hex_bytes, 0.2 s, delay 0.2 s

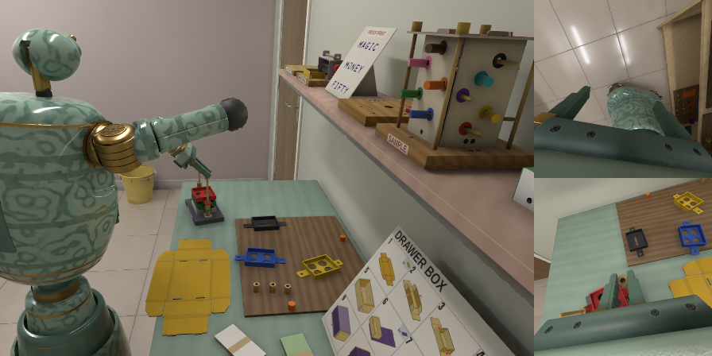R -187 493 1171, 70 71 10, 13 1 -99, 16. L -626 757 1297, 0 100 0, 92 0 -38, 110. Base. Camera 1482, 2 40 92, 100 -4 0

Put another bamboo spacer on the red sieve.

7EA801815800800800FFF800800800800800800000800800800
